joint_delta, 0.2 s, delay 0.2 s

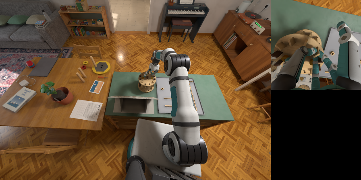R joints -13 65 63 2 49 137, 732 165 176, 4 3 -100, -56 -83 -5, 3, tips 0 -9 146, 90 -29 145, 6 7 147, -7 7 146, -90 -29 145. Torso joints 864. Base. Camera 10 202 995, 50 10 -86, 20 -98 0

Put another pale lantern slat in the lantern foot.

R499509496500496501497t502515491i500500500m496491494r502489494l500499500
